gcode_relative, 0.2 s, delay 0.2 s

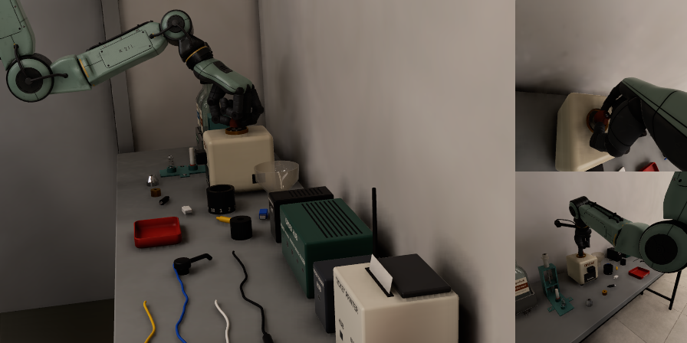R 562 -239 146, 0 0 -100, 56 -83 0, 12, tips 23 34 128, 24 78 130, 8 53 83, -14 49 74. Camera -233 -1767 528, 47 84 -27, 86 -50 -6

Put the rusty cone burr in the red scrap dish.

G91 G1 X-1.2 Y-0.3 Z17.6 A-0.2 B-0.5 C0.0 S0.0
M100 (thumb) -1.0 0.0 0.3
M100 (middle) 0.0 0.0 -1.1
M100 (ring) 0.0 0.0 -1.0
